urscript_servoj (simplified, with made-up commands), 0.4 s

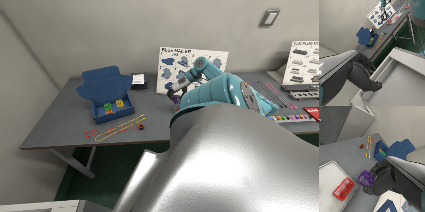R joints -41 41 62 94 93 -78 -74, 205 -602 903, 5 -9 -99, 86 52 0, 36, tips 15 21 124, 21 71 126, 4 72 125. L joints 66 49 -36 100 96 -92 -32, 467 229 1097, -2 0 -100, -24 97 1, 52, tips 15 -13 125, 21 -80 125, 4 -80 125. Torso joints 341. Base. Head -67 47. Camera 88 -74 1397, 27 -63 -73, -92 -39 0
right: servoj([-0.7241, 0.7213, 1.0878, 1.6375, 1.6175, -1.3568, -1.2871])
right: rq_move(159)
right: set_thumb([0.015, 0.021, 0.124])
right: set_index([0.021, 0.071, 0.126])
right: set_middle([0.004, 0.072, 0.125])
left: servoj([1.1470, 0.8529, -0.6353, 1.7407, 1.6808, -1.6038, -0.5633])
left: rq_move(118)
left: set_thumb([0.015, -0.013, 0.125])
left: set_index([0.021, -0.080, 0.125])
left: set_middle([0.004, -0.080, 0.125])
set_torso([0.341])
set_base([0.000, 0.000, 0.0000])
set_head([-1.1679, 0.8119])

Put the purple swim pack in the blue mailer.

right: servoj([-0.5595, 0.9298, 0.8385, 1.6011, 1.6180, -1.2640, -1.1666])
right: rq_move(198)
right: set_thumb([0.016, 0.037, 0.121])
right: set_index([0.021, 0.060, 0.123])
right: set_middle([0.004, 0.067, 0.124])
left: servoj([1.1486, 0.8531, -0.6344, 1.7410, 1.6821, -1.6047, -0.5623])
left: rq_move(117)
left: set_thumb([0.015, -0.014, 0.125])
